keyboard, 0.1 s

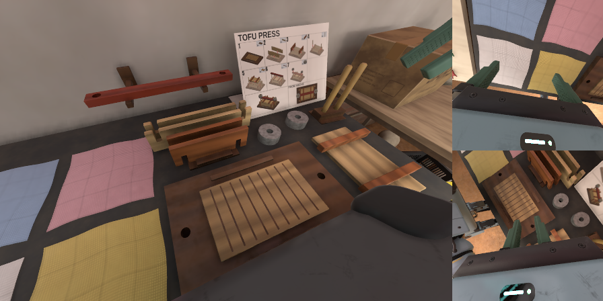R 283 89 240, -58 82 -1, -2 0 100, 28. L -469 170 34, 0 100 0, 93 0 37, 110. Base. Head -22 50. Camera 414, 0 77 64, 100 0 0

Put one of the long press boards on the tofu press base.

R> a1 f4 s3 i2 q4 l1
